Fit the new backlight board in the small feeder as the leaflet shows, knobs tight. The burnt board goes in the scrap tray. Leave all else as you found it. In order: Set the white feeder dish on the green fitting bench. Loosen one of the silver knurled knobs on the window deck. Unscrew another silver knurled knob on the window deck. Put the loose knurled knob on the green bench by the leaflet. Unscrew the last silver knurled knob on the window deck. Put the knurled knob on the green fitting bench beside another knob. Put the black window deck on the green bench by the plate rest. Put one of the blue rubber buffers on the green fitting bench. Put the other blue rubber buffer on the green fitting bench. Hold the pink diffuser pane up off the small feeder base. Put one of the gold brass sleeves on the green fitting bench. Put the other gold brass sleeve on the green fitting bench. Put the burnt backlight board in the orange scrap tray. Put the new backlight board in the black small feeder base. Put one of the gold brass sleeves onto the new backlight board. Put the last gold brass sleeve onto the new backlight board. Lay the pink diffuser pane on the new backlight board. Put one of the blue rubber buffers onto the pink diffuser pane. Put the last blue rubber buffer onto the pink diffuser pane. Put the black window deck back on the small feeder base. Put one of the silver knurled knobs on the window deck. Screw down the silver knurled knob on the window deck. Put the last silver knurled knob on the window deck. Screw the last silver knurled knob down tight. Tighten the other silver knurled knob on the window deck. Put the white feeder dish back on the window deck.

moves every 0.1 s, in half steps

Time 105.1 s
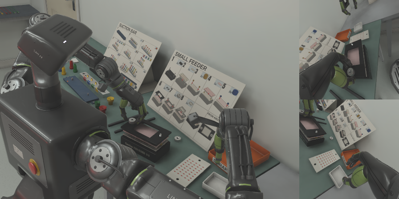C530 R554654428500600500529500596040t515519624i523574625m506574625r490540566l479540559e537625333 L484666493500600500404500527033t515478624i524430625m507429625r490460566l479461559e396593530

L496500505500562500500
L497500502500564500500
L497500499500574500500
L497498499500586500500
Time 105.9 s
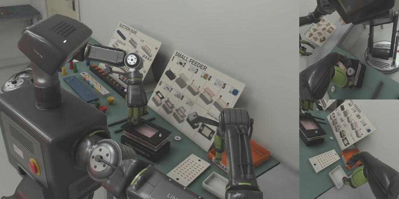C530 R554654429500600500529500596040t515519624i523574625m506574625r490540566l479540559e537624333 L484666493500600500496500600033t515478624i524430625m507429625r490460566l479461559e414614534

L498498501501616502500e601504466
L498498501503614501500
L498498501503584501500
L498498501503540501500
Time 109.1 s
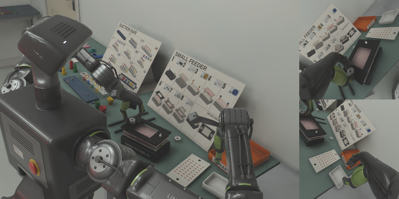C530 R554654429500600500529500596040t515519624i523574625m506574625r490540566l479540559e538625333 L484666493500600500409500459019t516470624i524436625m506435625r490457556l478458551e405593529

L499498506500404500500t502471489i497515495m499516494e595472467
L499498506502406499500t502473490i497514496m500514495
L497498507502406499500t501477492i498511497m500511496e590482456
L496498505500406500500t500480494i499508498m500508497
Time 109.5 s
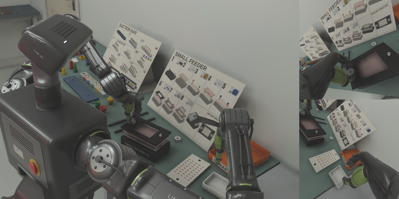C530 R554654428500600500529500596040t515519624i523574625m506574625r490540566l479540559e538624333 L484666493501600500456500410019t516471624i523437625m506436625r490457556l478458551e424589522

L496498505501406502500t500482495i499507498
L496498505501406502500t499484495i499506498m500507497e566502462
L496498505500404500500t499487496i499504498m500505498
L494498506500406500500t499488497i499503499m500504498e544502468
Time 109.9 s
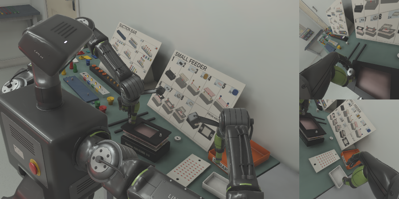C530 R554654429500600500529500596040t515519624i523574625m506574625r490540566l479540559e538624333 L485666493500600500524500403020t515472624i524438625m506436625r490457556l478458551e438589514

L493500504498408501500e536488464
L492500503498410501500t501483495i499505499m500506498e530462446
L495498503500436500500t501480494e520454445
L495498503500472500500
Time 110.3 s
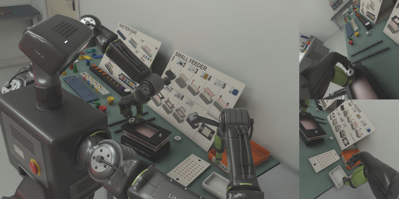C530 R554654429500600500529500596040t515519624i523574625m506574625r490540566l479540559e538624333 L485666493500600501574500433020t514472624i523438625m506436625r490457556l478458551e444583505

Lt501482495m500507497
Lt502483495m500507497
Lt502485496m500506498
L494498501498508501500t501493498i500502499m500502499
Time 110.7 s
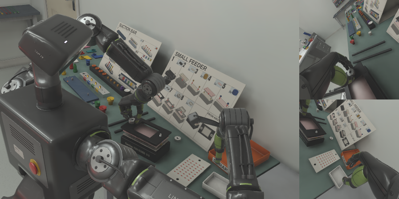C530 R554654429500600500529500596040t515519624i523574625m506574625r490540566l479540559e538624333 L485666493500600500576500435020t514473624i523438625m506436625r490457556l478458551e444583504

L494498501498522501500t500501500i500499500m500499500
L497500502499554498500t499502500i500497500m500497500e486484499
L497500502497590499500t499503500i500495500m500495500
L494498499498610501500t499503499i500493500m500494500r500501502l500501501
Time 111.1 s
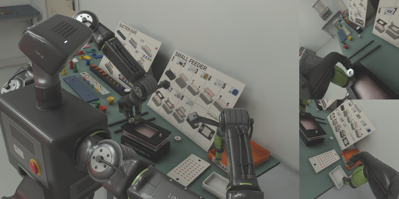C530 R554654429500600500529500596040t515519624i523574625m506574625r490540566l479540559e538624333 L484666493500600500546500411027t515477625i523435625m506434625r490457556l478458551e440580505

L496498498498616501500r500502506l501502505e445498544
L499500498498616501500t500501500r500501505l500502504
L499500498500614500500t501499500r500501503l501501506
L498498497500614500500i500499500r500500502
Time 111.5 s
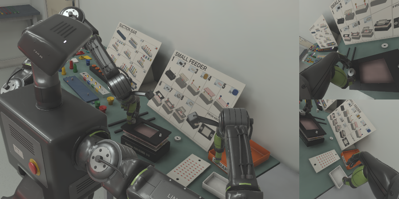C530 R554654429500600500529500596040t515519624i523574625m506574625r490540566l479540559e538624333 L484666493500600500464500407034t515478624i523430625m506429625r490459561l478460556e426580515

L496498498498614501500l501500504
L496500498498610501500r500500502l500500502e395530551
L496500498497604499500r500500502
L497498499499594498500e420522523
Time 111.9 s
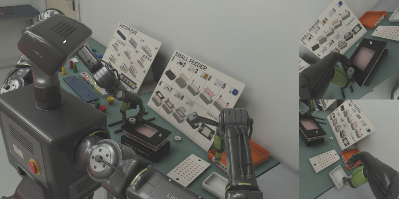C530 R554654429500600500529500596040t515519624i523574625m506574625r490540566l479540559e537624333 L484666493499600500408499462033t515477624i523429625m506429625r490459563l479461559e405586526

L498498501499578498500r499500502
L498498501497566499500
L498498501497560499500
L498496501499558498500r500501501e480544522
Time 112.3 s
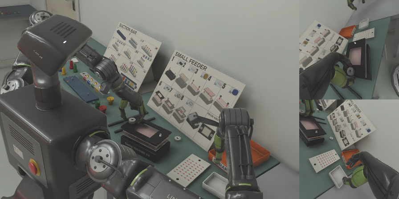C530 R554654428500600500529500596040t515519624i523574625m506574625r490540566l479540559e537625333 L484666493499600500401499513033t515477624i523429625m506429625r490459565l478461559e397588528

L498498501499560498500e486566530
L497500502500560500500
L498500501500562500500
L498498501500572500500
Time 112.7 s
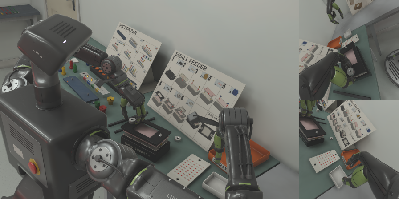C530 R554654429500600500529500596040t515519624i523574625m506574625r490540566l479540559e537625333 L484666493500600500416500554033t515477624i523429625m506429625r490460566l478461559e396601533

L497498502500584500500
L498498501500594500500
L498500501500604500500e578532497
L498500501500610500500
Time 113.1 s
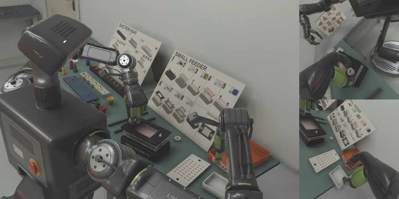C530 R554654429500600500529500596040t515519624i523574625m506574625r490540566l479540559e537625333 L484666493500600500460500591033t515477624i523429625m506429625r490460566l478461559e407612535

L500498500500614500500
L498498501501616502500e603510469
L498498501503614501500
L498498501503596501500e577496464
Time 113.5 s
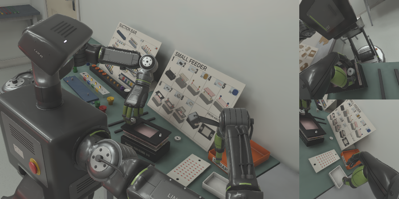C530 R554654429500600500529500596040t515519624i523574625m506574625r490540566l479540559e537624333 L484666493501600499551501586033t515477624i523429625m506429625r490460566l478461559e428615529

L498500501503554501500
R496496500
hold
hold
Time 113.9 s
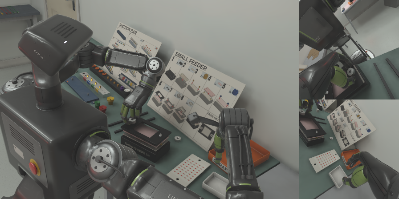C530 R554654429500600500529500596040t515519624i523574625m506574625r490540566l479540559e538624333 L484666493500600500570500572033t515477624i523429625m506429625r490460566l478461559e433615526

hold
L497498499500498500500t500498500i500502500m500503500
L497498499500496500500t500496500i500503500m500505500
L497498499500494500500i500503500
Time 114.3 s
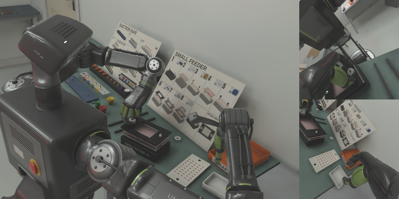C530 R554654429500600500529500596040t515519624i523574625m506574625r490540566l479540559e537625333 L484666493500600500569500573031t515476624i523430625m506431625r490460566l478461559e433615526

L496498500500488500500t500497500i500503500m500505500
L496500500500468500500t500497500i500503500m500501500
L497500499500448500500i500503501e464500518
L497498499500428500500t500497500i500501500m500503499
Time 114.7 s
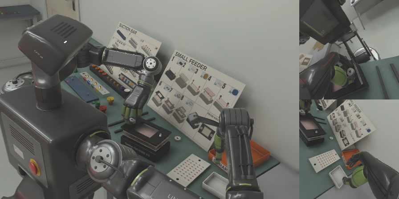C530 R554654429500600500529500596040t515519624i523574625m506574625r490540566l479540559e537624333 L484666493499600500550500586024t515473624i523434625m506433626r490460566l478461559e428615529

L497498499501414497500t501485496i499506498m500510497r500499498l501500498e431492526
L497498499501408497500t503474491i499511496m499516494r500500497
L497498499499406498500t504471489i498513496m499517493r500500497l501500497e418486520
L497498499499406498500t504471488i498514495m499518492r500500497
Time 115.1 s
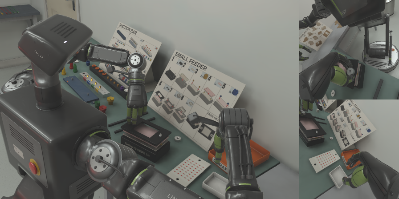C530 R554654429500600500529500596040t515519624i523574625m506574625r490540566l479540559e537625333 L484666493499600500487500599019t515470624i524437625m506435625r490460563l479460557e412613534

L497498499501408497500r500500497l500500498
L497498499501406497500t503473489i498513496m500517493r500500497l500500498e430462501
L497498499499408498500t503475491i498512497m500516494r500500497l500500498
L497498499499418498500t503477492i499511497m500515494r500499497l500499498e463432483
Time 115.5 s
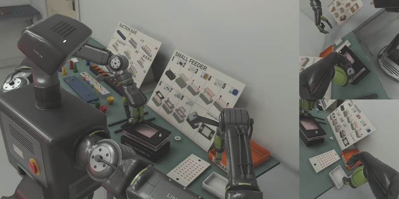C530 R554654429500600500529500596040t515519624i523574625m506574625r490540566l479540559e537624333 L484666493499600500427499568019t515470624i523436625m507435626r490460560l479460554e398606534

L498498501502430499500t502480493i499509497m499513495r500499497l500499498
L498498501502436499500t502484495i499507498m499511496l500499498e497422472
L496500500500438500500t501487496i498505498m499509496r500499498l500499498e503438475
L496500500500440500500t501489497m500509497e507474489
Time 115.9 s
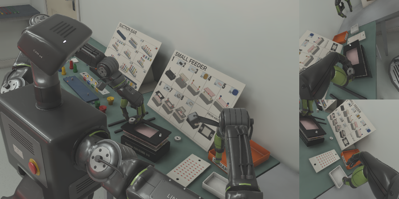C530 R554654428500600500529500596040t515519624i523574625m506574625r490540566l479540559e537624333 L484666493500600500403500525020t515470624i524436625m506435626r490459557l478459552e396591529

L497500502500440500500r500499499e509510504
L497500502500430500500t502485496i499507498m500512496r500498499e522530512
L498498504500418500500t502479493i499510497m499515494
L499498503500408500500i499511497
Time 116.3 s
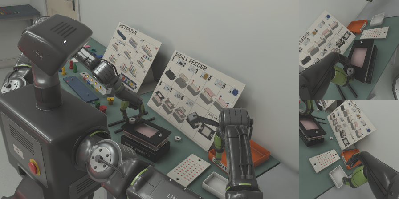C530 R554654429500600500529500596040t515519624i523574625m506574625r490540566l479540559e537624333 L484666493500600499403499475020t516470624i524435625m506435626r490457556l478458551e401593530

L499498503502406499500
L498498504502406499500t500480493i498510497m500513494e593474468
L498498504500406500500t500481494i498508497m500512495
L498498504500406500500t500483495i498508498m500510496
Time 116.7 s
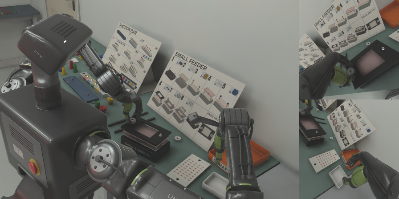C530 R554654428500600500529500596040t515519624i523574625m506574625r490540566l479540559e537624333 L484666493500600500441500419019t516471624i524436625m506436625r490457556l478458551e419589524

L498498504500406500500t500484495i499507498e583490456
L496498505500404500500i499506498m500509496
L496498505500406500500t499485496i499505499m500508497
L496498505500406500500t499485496i499504499m500507497
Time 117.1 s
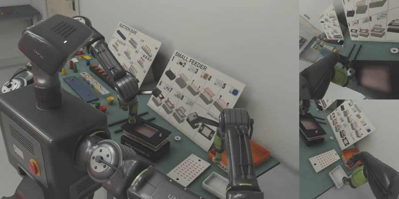C530 R554654428500600500529500596040t515519624i523574625m506574625r490540566l479540559e538624333 L484666493501600500507500400020t516472624i524437625m506437625r490457556l478458551e435589516

L496498505501406502500e546500464
L495500503501408502500t500486496i499502499m500506497e539484457
L494500501500410500500t501486496e531460443
L495498503499436498500e520456445
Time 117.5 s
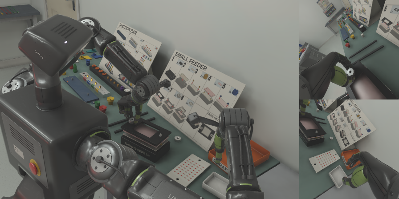C530 R554654429500600500529500596040t515519624i523574625m506574625r490540566l479540559e538624333 L484666493500600501568501427021t515473624i523438625m507437625r490457556l478458551e443586507

L497498502497472499500t502482495i500503499m499507497
Lt502477492i500506498m499510496
L495498503498498501500t503476492m499511496
Li499506498
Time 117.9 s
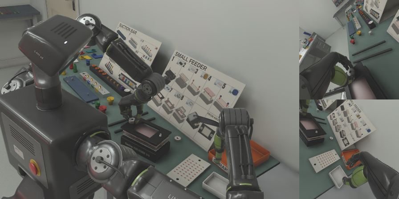C530 R554654429500600500529500596040t515519624i523574625m506574625r490540566l479540559e538624333 L484666493500600500577500436020t514472624i524438624m506437625r490457556l478458551e444583504

L495498503500500500500t502479494i499505499m500509496
L495498503500510500500t501491497i499502499m500504498
L495498503500524500500t500501500i500499500m500499500
L497500502497556499500t500502500i500497500m500497500e487484501
